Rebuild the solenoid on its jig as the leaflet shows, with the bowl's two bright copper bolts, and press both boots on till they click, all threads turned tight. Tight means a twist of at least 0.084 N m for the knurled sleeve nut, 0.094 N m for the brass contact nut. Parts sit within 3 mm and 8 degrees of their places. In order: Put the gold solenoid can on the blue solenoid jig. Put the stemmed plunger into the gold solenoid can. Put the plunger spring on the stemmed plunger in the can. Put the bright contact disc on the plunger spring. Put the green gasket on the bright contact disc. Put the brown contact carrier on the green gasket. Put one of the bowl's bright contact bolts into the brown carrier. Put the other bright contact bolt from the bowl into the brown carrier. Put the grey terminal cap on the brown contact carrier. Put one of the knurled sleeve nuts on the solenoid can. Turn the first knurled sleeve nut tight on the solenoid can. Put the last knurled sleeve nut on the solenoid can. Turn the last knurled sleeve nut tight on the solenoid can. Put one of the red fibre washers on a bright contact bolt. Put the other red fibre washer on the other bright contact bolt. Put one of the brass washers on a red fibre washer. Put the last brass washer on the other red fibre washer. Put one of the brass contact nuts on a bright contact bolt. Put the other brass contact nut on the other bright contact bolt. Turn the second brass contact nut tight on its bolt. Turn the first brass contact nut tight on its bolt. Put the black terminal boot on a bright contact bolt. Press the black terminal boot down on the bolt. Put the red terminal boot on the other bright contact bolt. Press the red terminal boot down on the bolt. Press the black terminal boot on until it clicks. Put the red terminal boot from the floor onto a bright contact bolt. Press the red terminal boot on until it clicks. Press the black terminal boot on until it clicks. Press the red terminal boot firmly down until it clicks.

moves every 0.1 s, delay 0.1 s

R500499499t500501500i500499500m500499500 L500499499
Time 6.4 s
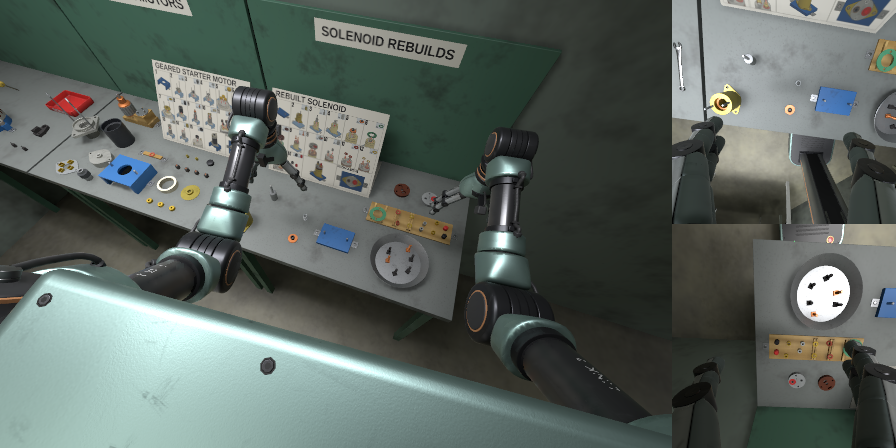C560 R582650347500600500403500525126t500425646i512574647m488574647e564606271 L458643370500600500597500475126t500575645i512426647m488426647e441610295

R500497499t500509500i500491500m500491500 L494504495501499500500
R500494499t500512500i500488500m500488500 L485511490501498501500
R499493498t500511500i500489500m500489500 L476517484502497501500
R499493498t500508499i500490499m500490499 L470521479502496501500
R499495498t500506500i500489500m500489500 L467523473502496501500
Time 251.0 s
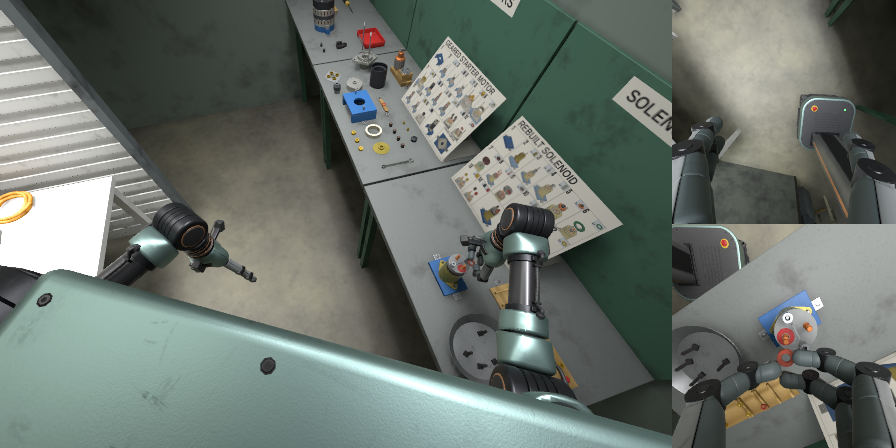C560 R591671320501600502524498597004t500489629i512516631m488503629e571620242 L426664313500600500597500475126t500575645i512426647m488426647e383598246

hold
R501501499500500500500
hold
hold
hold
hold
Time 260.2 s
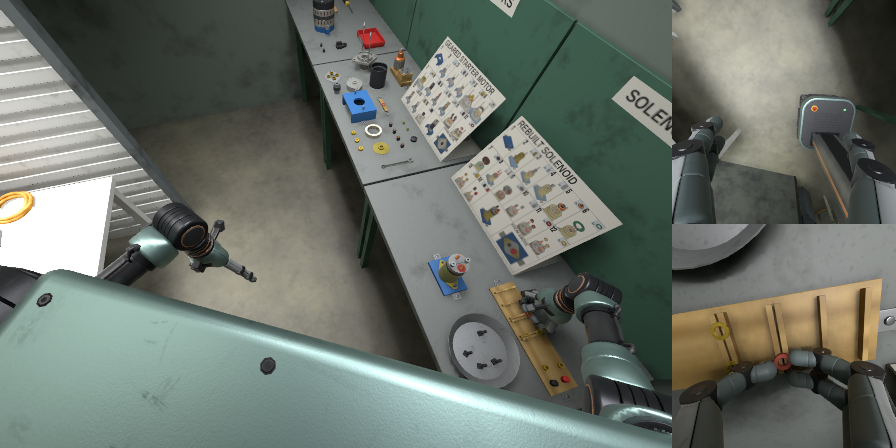C560 R642706294500600502484498599010t500484630i512513632m488510631e599610238 L426664313500600500597500475126t500575645i512426647m488426647e383598246

Rt500502499i500498499m500499499
Rt500504499i500496499m500500499
Rm500500499
hold
hold
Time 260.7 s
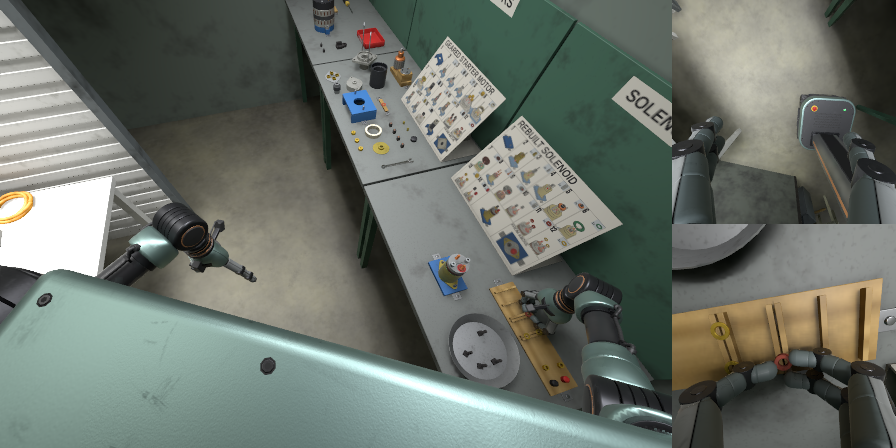C560 R642706294500600502484498599008t500485630i512513631m488507630e599610238 L426664313500600500597500475126t500575645i512426647m488426647e383598246

R500494499500499500500t500502499
R497488501500497500500
R487482507500490500500
R475478515500482500500
R466474520499476500500
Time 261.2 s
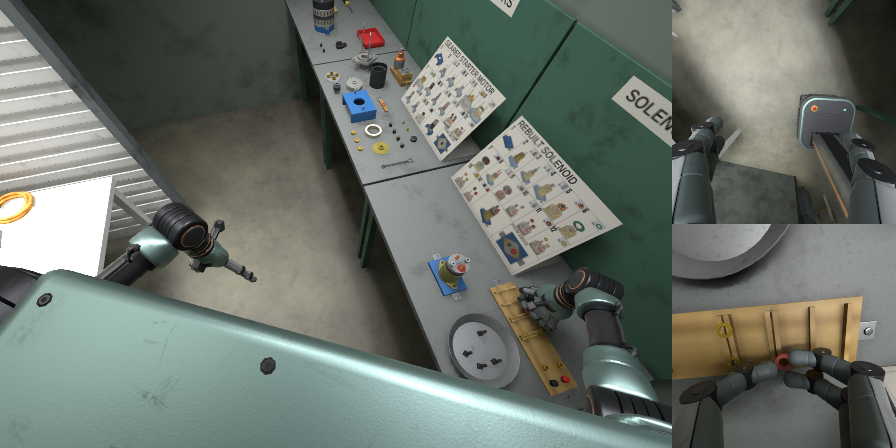C560 R636699298500600502469498595008t500485630i512513632m488507630e597611234 L426664313500600500597500475126t500575645i512426647m488426647e382598247

R461471524500472500500
R460470524500471500500
R461470525500471501500
R461470525500471501500
R461471524500471500500
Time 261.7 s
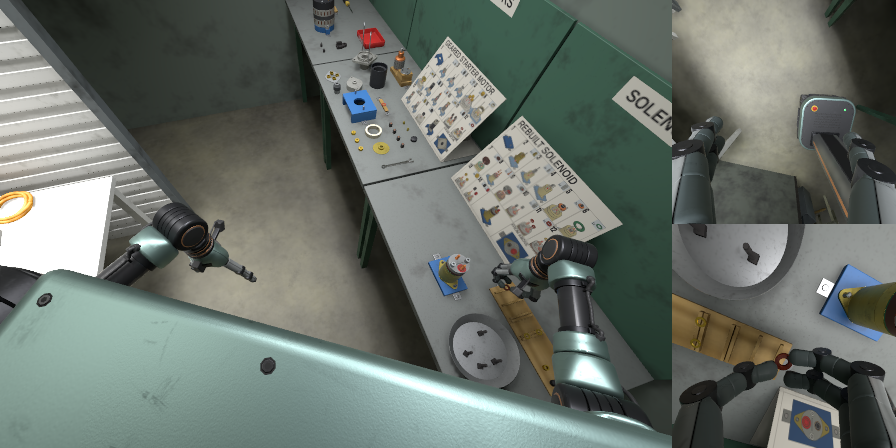C560 R617684310499600502427498569008t500485630i512513632m488507630e590615235 L426664313500600500597500475126t500575645i512426647m488426647e383598246

R460471524500471500500
R460471525500471500500
R462479524499473500500
R463486523500475500500
R468493520500478501500
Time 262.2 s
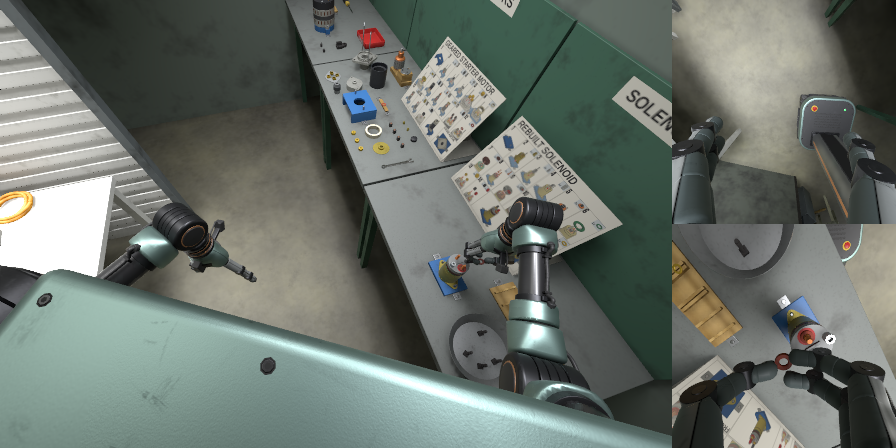C560 R594670325499600501402499517008t500485630i512513632m488507630e573617248 L426664313500600500597500475126t500575645i512426647m488426647e383598246

R475498515500483501500
R486503508500491500500
R495506502500497500500
hold
hold
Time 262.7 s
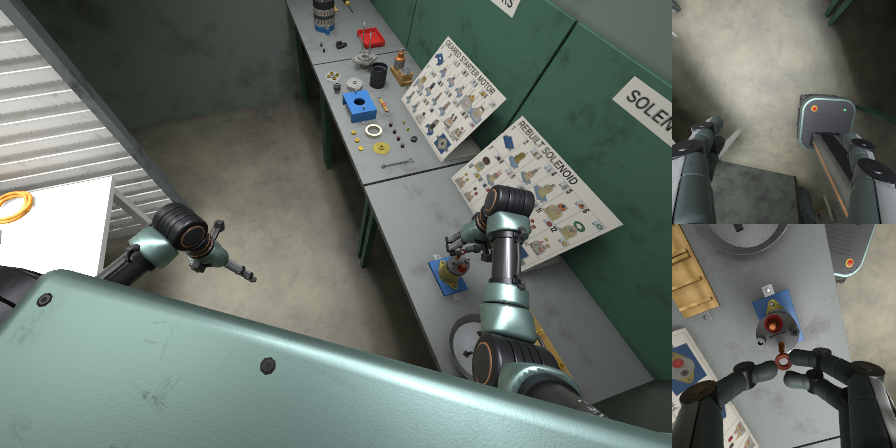C560 R586672330498600500400498501008t500485630i512513632m488507630e567617253 L426664313500600500597500475126t500575645i512426647m488426647e383598246

R501499499501500500500
hold
hold
hold
Ri500495497
hold
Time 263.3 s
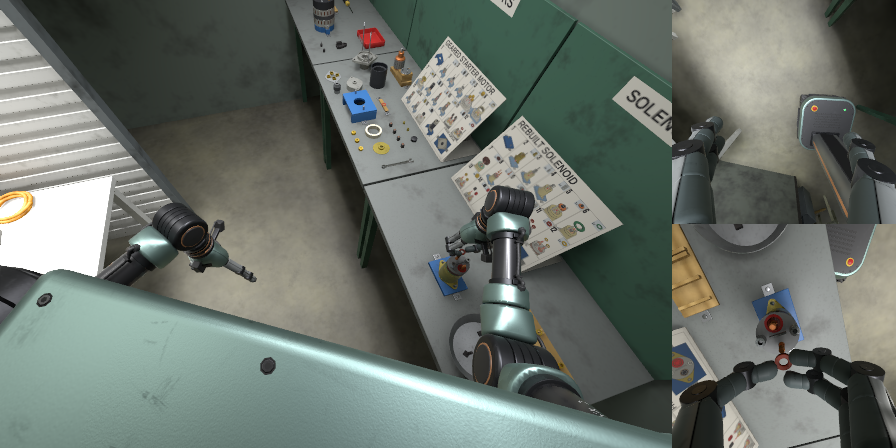C560 R586672330498600501400498501008t500485630i512513632m488507630e567617253 L426664313500600500597500475126t500575645i512426647m488426647e383598246

hold
hold
R501505498
R501511498
R501511498
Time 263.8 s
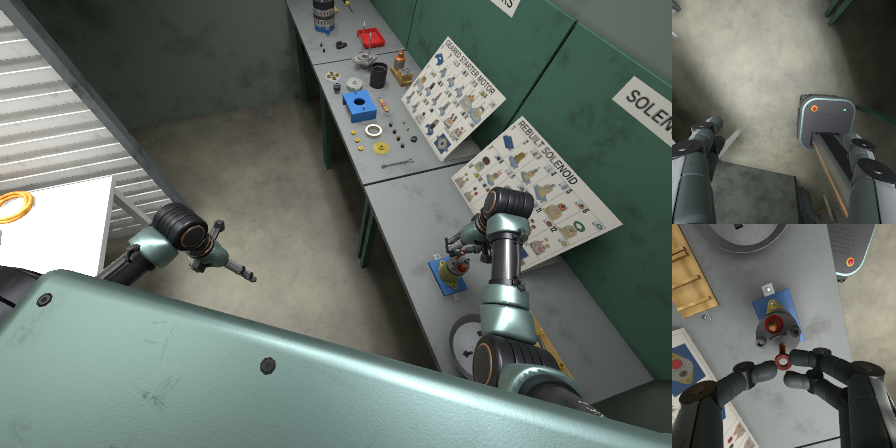C560 R587674330498600500400498501008t500485630i512513631m488507630e567617252 L426664313500600500597500475126t500575645i512426647m488426647e383598246

R501509498
R501508499
R501507499
R500505499500500500500
R500504499
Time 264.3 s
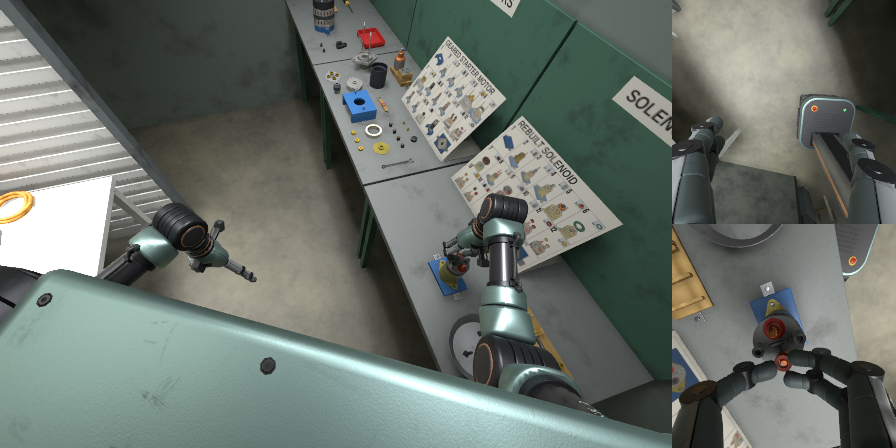C560 R587678330498600500400498501007t500485630i512512631m488507630e568617252 L426664313500600500597500475126t500575645i512426647m488426647e383598246

R500502499
hold
hold
Rt500501500i500498499
Rt500499500i500499500
Rt500498500i500502500m500502500
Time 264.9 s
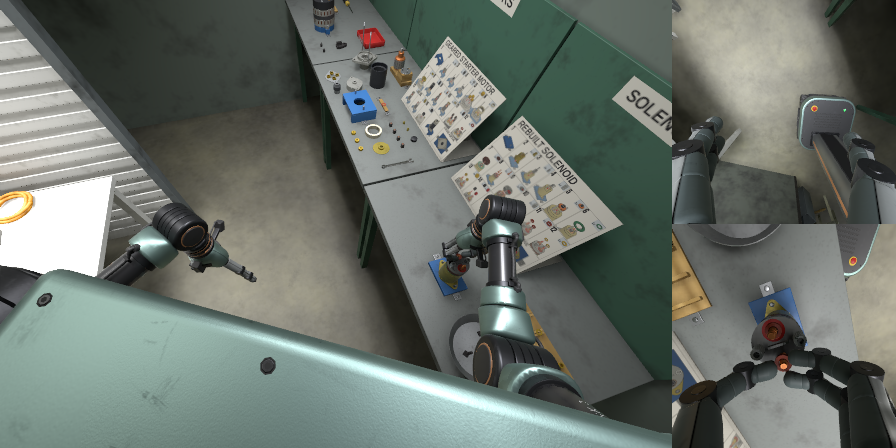C560 R587679330498600500400498501007t500485630i512512631m488507630e567617253 L426664313500600500597500475126t500575645i512426647m488426647e383598246

Rt500497500i500504500m500503500
Rt500493500i500508500m500511500
Rt500496500i500506500m500511501
hold
hold
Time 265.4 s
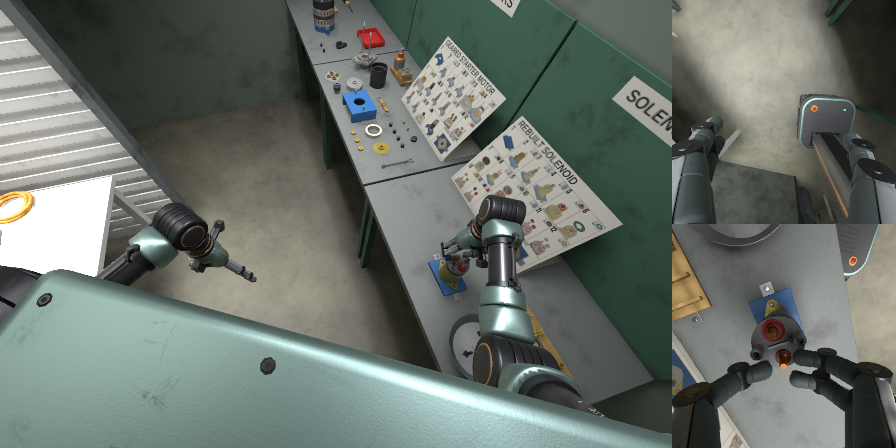C560 R587679330498600500400498501021t500479630i512518631m488516630e567617253 L426664313500600500597500475126t500575645i512426647m488426647e383598246

Rt500501500
hold
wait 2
R501493499t500499500i500501500m500502500
R502487497500501500500
R510485489500507500500
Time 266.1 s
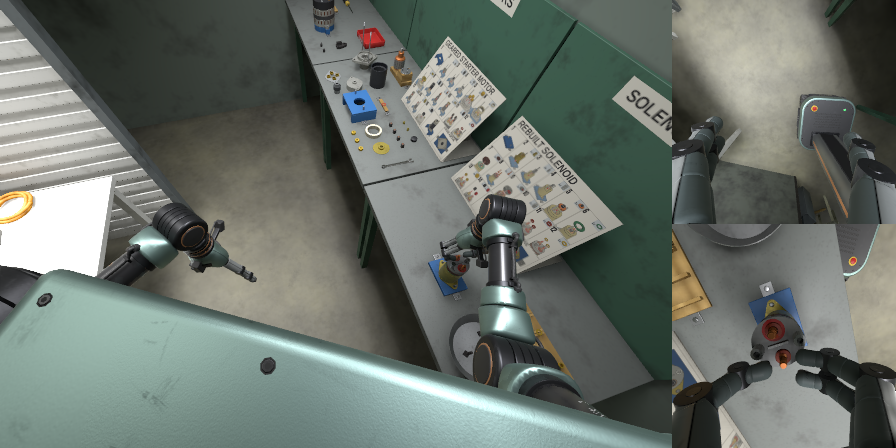C560 R587678330498600500400498501023t500480630i512519631m488519631e568617252 L426664313500600500597500475126t500575645i512426647m488426647e383598246

R520488479500515500500
R530495469500523500500
R537504462500528500500
R540512459500530500500
R539518460500531501500
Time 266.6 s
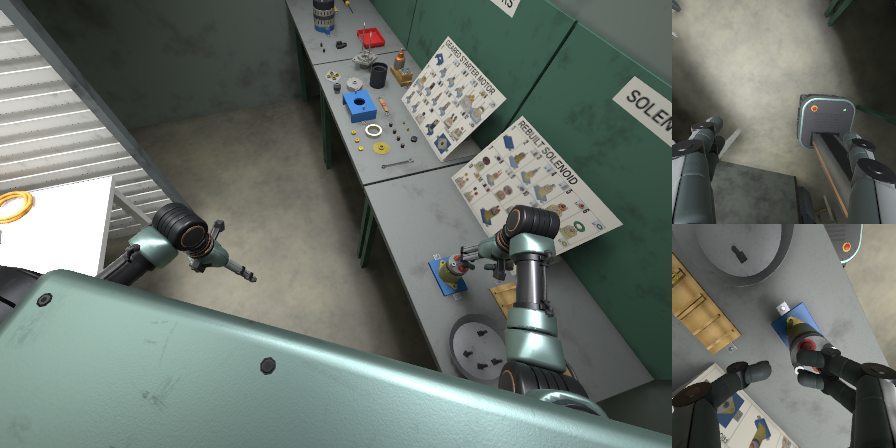C560 R601675315499600501407499538024t500479630i512520631m488520631e581618236 L426664313500600500597500475126t500575645i512426647m488426647e383597246

R538521461500531501500
R537522462500531500500
R536523462500531500500
R536522462500531500500
R534520464500529500500
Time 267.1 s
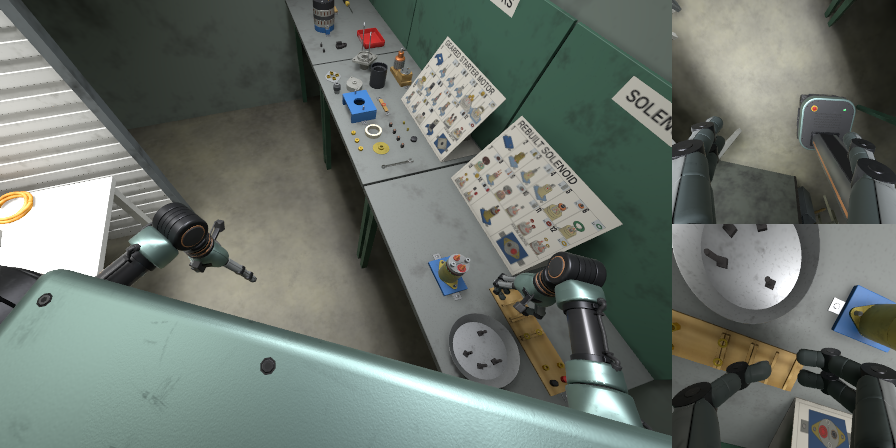C560 R621688295499600501444498583024t500479630i512520631m488520631e596613219 L426664313500600500597500475126t500575645i512426647m488426647e383598246

R532519467500526500500
R525516474500521500500
R519512480500516500500
R510509488500509499500
R503507494500503499500
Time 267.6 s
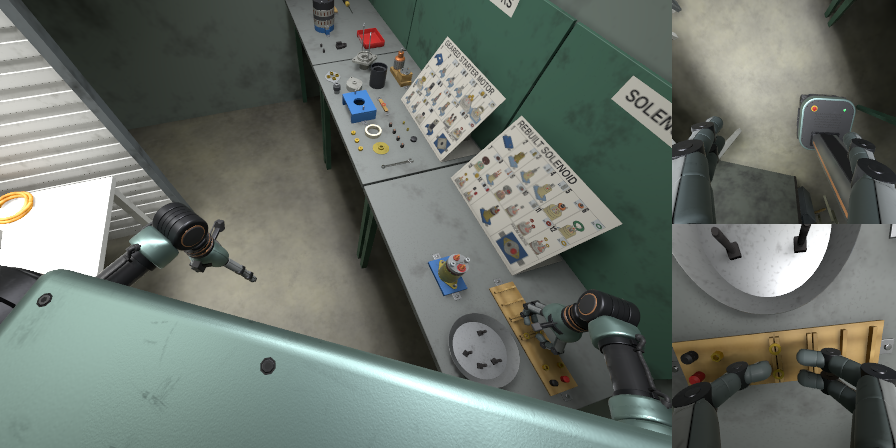C559 R636697280499600501482499598024t500479630i512520631m488520631e602609214 L426664313500600500597500475126t500575645i512426647m488426647e383598247

R500504498
hold
hold
hold
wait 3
R499505499
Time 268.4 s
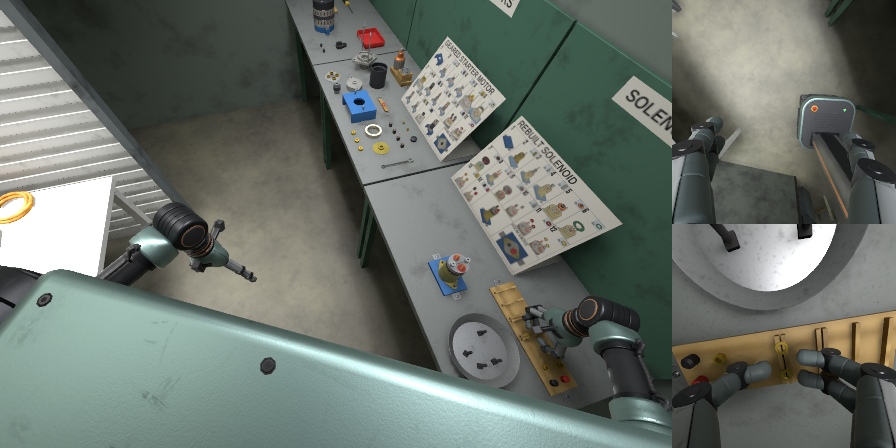C560 R636699280500600501483499599024t500479630i512520631m488520631e601610214 L426664313500600500597500475126t500575645i512426647m488426647e383598247

R499511498
R499513498501500500500
R500512499
R499510499
R499506499
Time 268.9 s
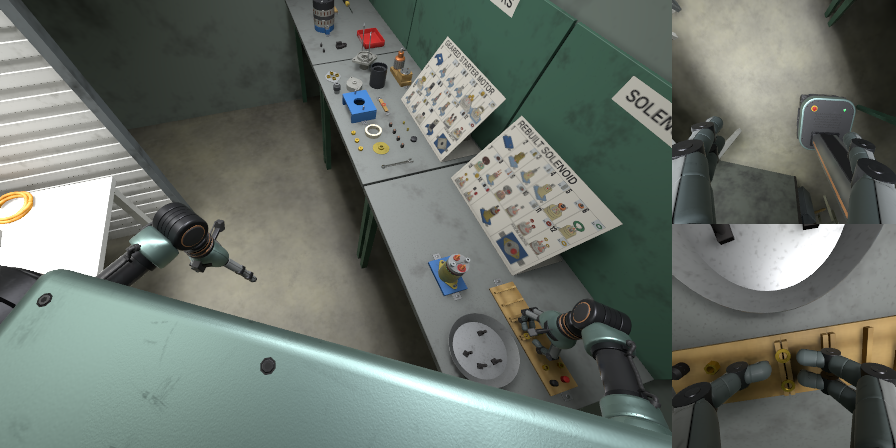C560 R636705279500600502483498599024t500479630i512520631m488520631e599611217 L426664313500600500597500475126t500575645i512426647m488426647e383598247

R500503499
hold
hold
hold
Rt500506500i500494500m500495500
hold
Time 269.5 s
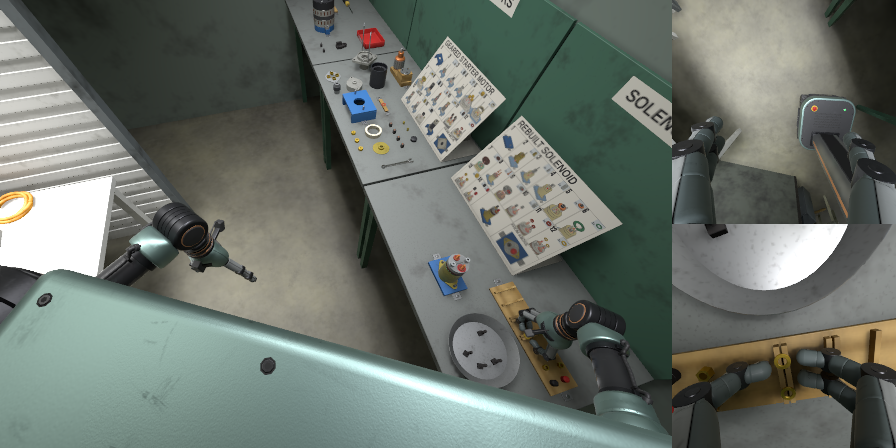C560 R636706279500600502483498599022t500480630i512519631m488520631e599612218 L426664313500600500597500475126t500575645i512426647m488426647e383598247

Rm500495500
Rt500503500i500494500m500495500
Rt500502500i500494500m500495500
Rt500503500i500494500m500495500
Rt500499499i500499499m500495499
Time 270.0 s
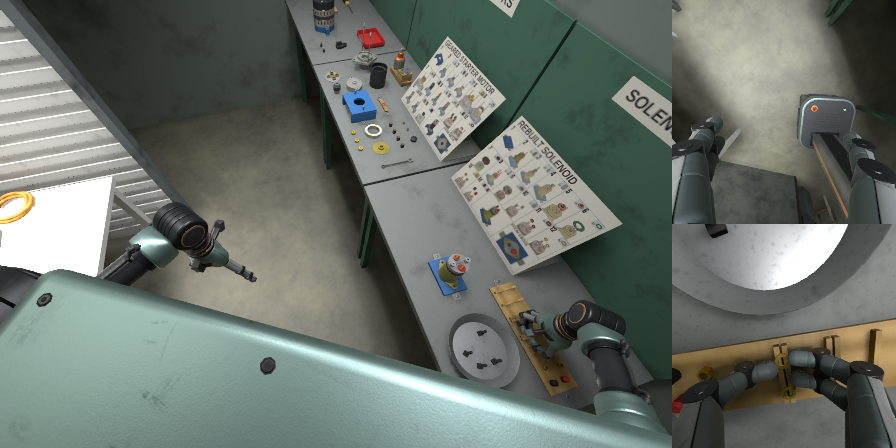C560 R636706279500600502483498599010t500485630i512511631m488513631e599612218 L426664313500600500597500475126t500575645i512426647m488426647e383598247

Rt500501498i500498498m500499498
Rt500502498m500498498
hold
Rt500503499i500498500m500497499
hold
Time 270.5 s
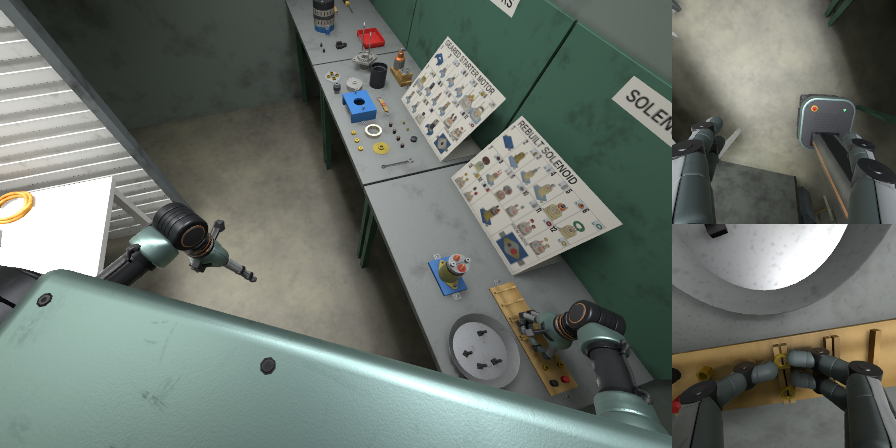C560 R636706279500600502483498598009t500485629i512511631m488513631e599612218 L426664313500600500597500475126t500575645i512426647m488426647e383598246

hold
R499493499500501500500i500497499
R496486502500502500500
R486481512500506500500
R474478522500511501500
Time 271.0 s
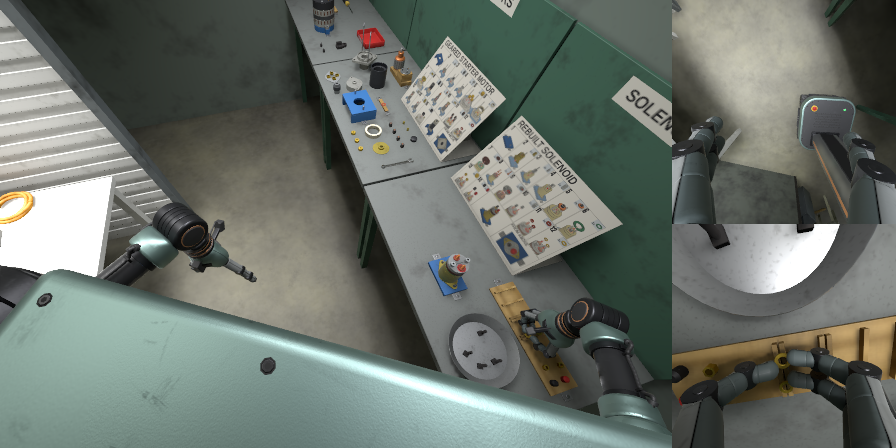C559 R633701282500600502487498599007t500486629i512511631m488510630e599612216 L426664313500600500597500475126t500575645i512426647m488426647e383598247

R466474531500515501500
R463472534500517500500
R461471535500517500500
R461471534500517500500
R461471535500517500500
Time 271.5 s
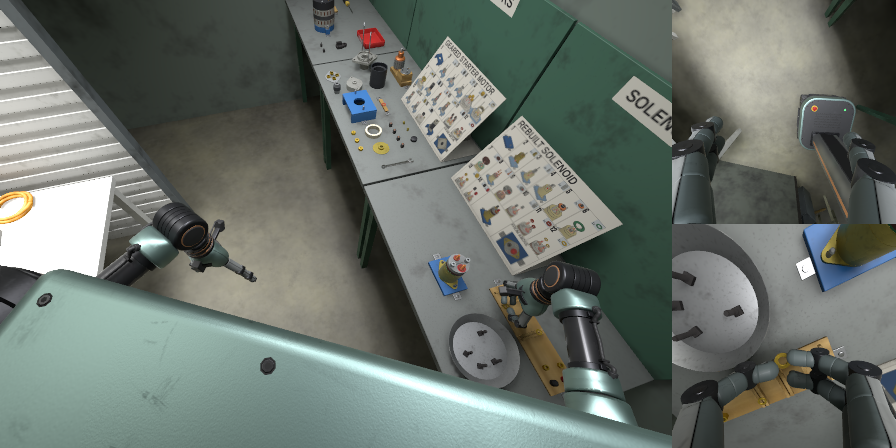C560 R615688298500600502515498599007t500486629i512511631m488510630e591616221 L426664313500600500597500475126t500575645i512426647m488426647e383598246

R463472533500517501500
R463472533500517501500i500496498m500499500
R466474531500515500500
R471478526500513500500
R478484519500510500500
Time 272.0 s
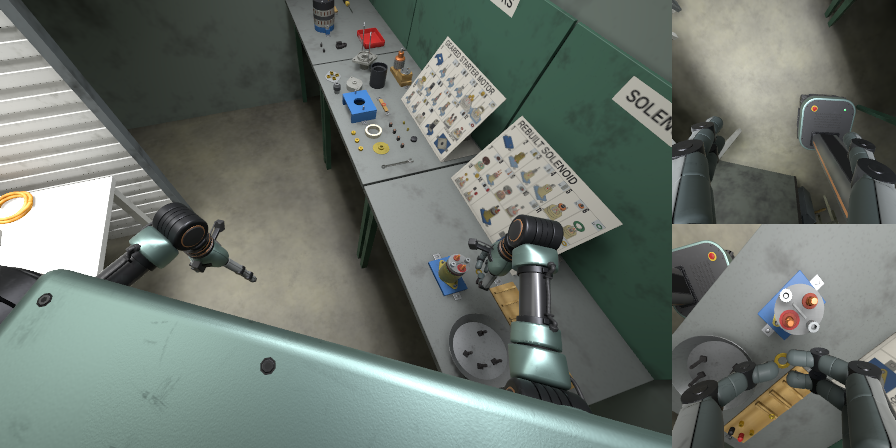C560 R596673316500600502544498590007t500486629i512511631m488509630e576620237 L426664313500600500597500475126t500575645i512426647m488426647e383598246

R487493511500506500500
R495502503
hold
R501501499
hold
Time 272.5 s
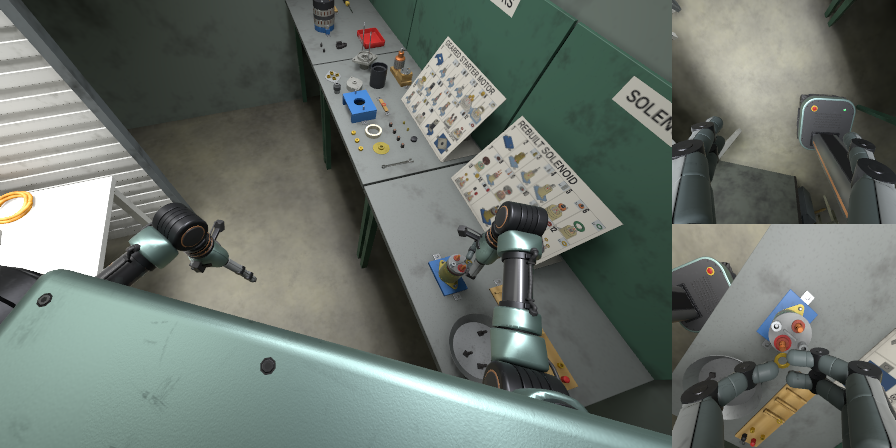C560 R591672321501600502551498586007t500486629i512511631m488509630e570620243 L426664313500600500597500475126t500575645i512426647m488426647e383598246

hold
hold
hold
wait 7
R499505499
R499511500501500500500
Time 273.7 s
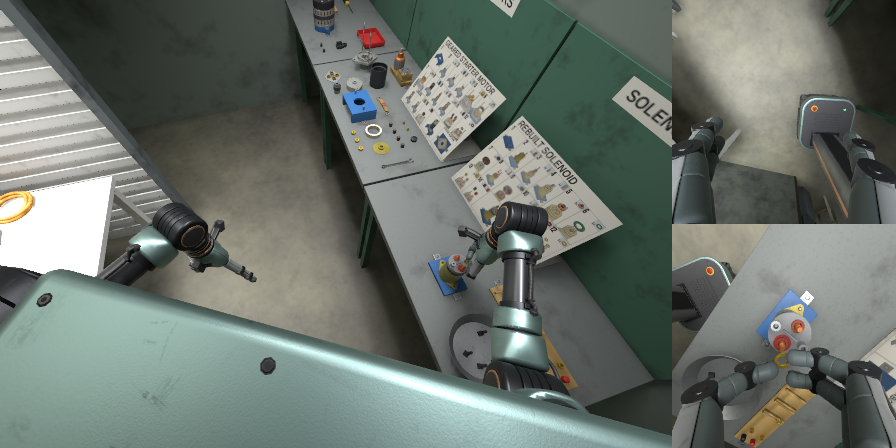C560 R591672321501600502551498586007t500486629i512511631m488509630e570620243 L426664313500600500597500475126t500575645i512426647m488426647e383598246

R499512499
R500509499
R500507499
R500507499
R500506499t500502500i500495497
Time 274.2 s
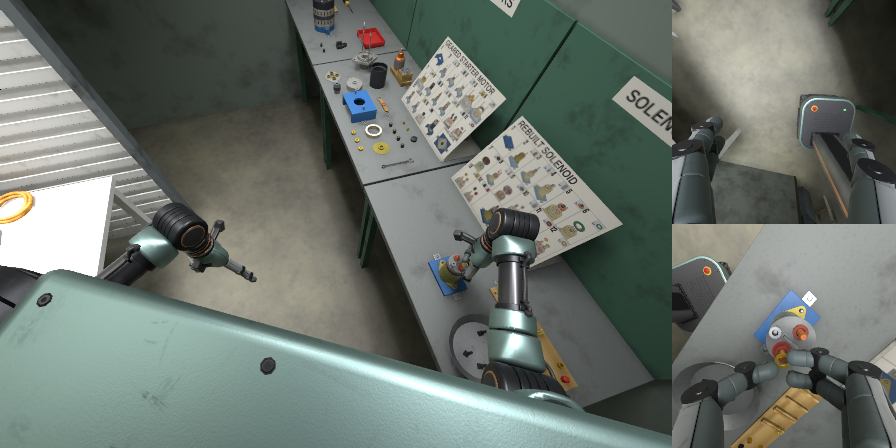C560 R590678321501600502551498586007t500486629i512511631m488509630e569620243 L426664313500600500597500475126t500575645i512426647m488426647e383598246

R500505499
hold
hold
hold
hold
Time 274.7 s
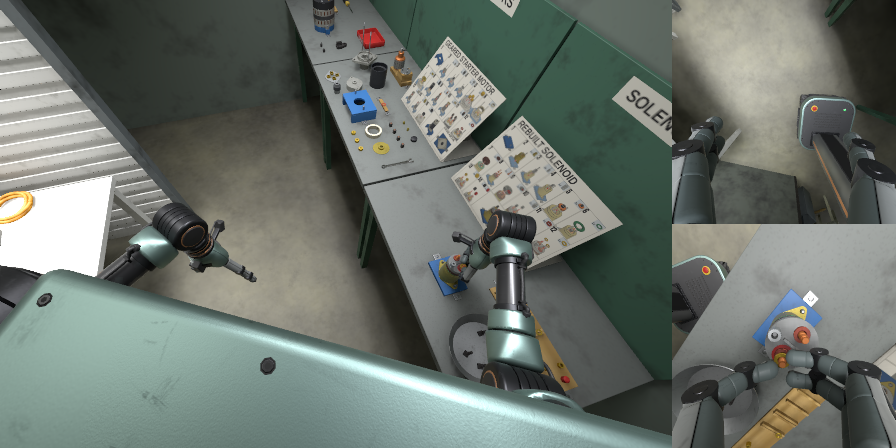C560 R590680321501600502551497586007t500486631i512510631m488509630e569620243 L426664313500600500597500475126t500575645i512426647m488426647e383598246

Rt500501499i500498499
Rt500501500i500499500
Rt500499500i500501500m500502500
Rt500497500i500503500m500503500
Rt500495500i500505500m500505500
Rt500494500i500508500m500507500
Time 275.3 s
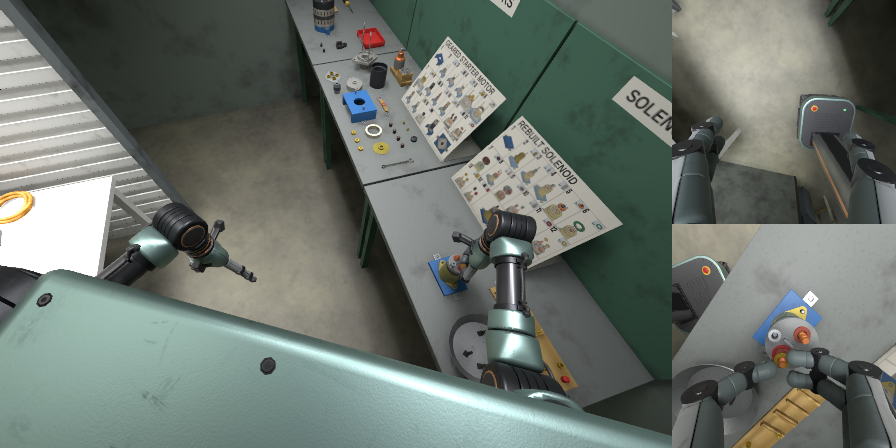C560 R590680321501600502551497586010t500484631i512512631m488511630e569620243 L426664313500600500597500475126t500575645i512426647m488426647e383598246

R501500499t500497499m500506500
hold
Rm500503501
hold
hold
hold
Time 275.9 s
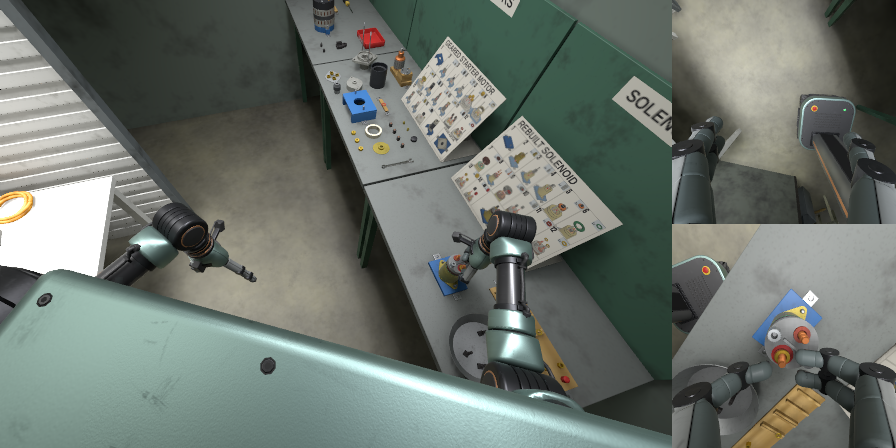C560 R590680321501600502551497586022t500480630i512519631m488518631e569620243 L426664313500600500597500475126t500575645i512426647m488426647e383598246

R501494499t500498500i500502500m500502500
R503490497
R512495490500496500500
R524503482500492500500
R534510475500489501500
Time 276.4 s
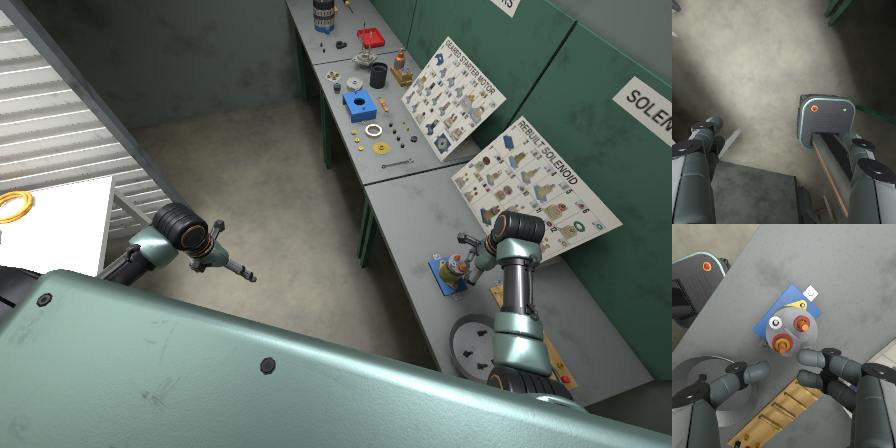C560 R596678317501600502546497589025t500478630i512521631m488520631e574620239 L426664313500600500597500475126t500575645i512426647m488426647e383598246

R541514471500487501500
R542515469500486500500
R543515470500486500500
R542515470500487500500
R542515469500486499500
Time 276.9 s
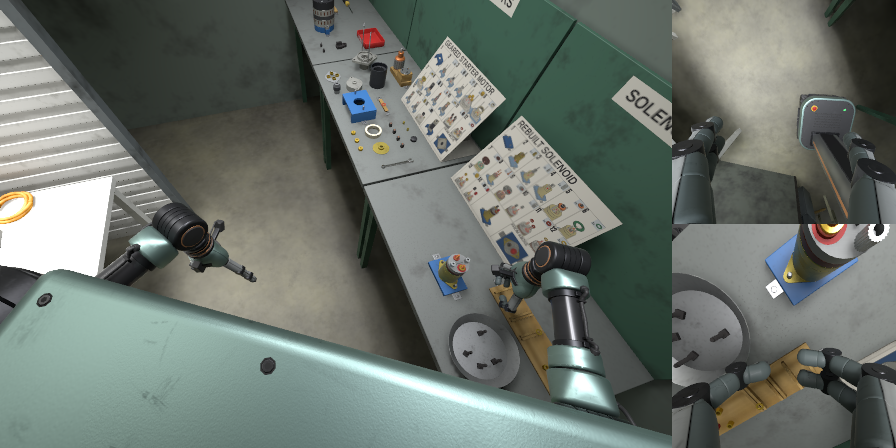C560 R618687302500600502522498598025t500478630i512521631m488520631e591616227 L426664313500600500597500475126t500575645i512426647m488426647e383598246

R542515469500486499500
R542515470500487500500
R539514472501488500500
R534512475500488500500
R527510479500490500500
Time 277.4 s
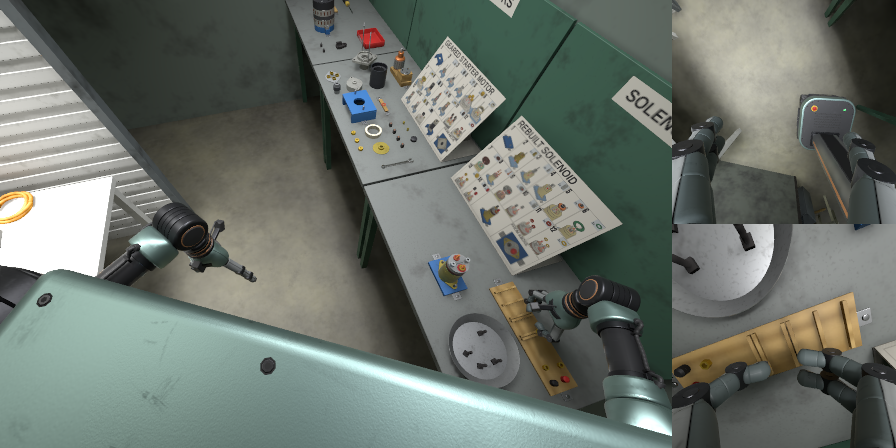C559 R640695286499600502497498600025t500478630i512521631m488520631e603609221 L426664313500600500597500475126t500575645i512426647m488426647e383598247

R520507485500493499500
R511507491
R504506497
R500504499
R499500499500500500500
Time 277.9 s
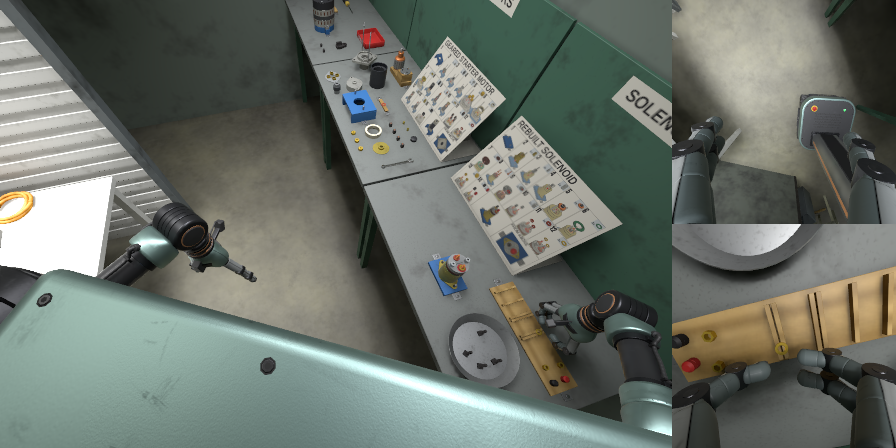C560 R646699282499600502491498600025t500478630i512521631m488520631e604608221 L426664313500600500597500475126t500575645i512426647m488426647e383598247

R499499499
hold
hold
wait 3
R500505499
R500510499
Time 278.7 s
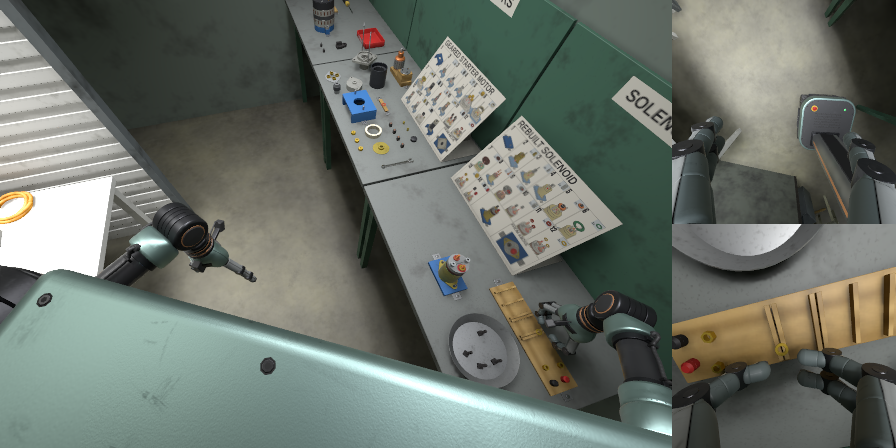C560 R646700282499600502491498600025t500478630i512521631m488520631e604608222 L426664313500600500597500475126t500575645i512426647m488426647e383598247

R500513499
R500512499
R499509499
R499506499
hold
